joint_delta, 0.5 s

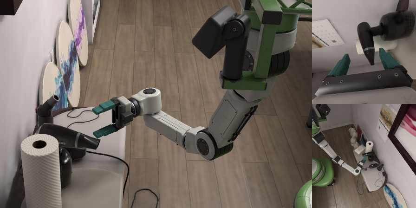R joints 57 14 -3 68 -92 91 -10, 772 -233 216, 79 61 -5, -2 -6 -100, 88. Torso joints 220. Camera 658 1196 1199, -4 -85 -53, -100 2 6

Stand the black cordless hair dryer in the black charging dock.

done
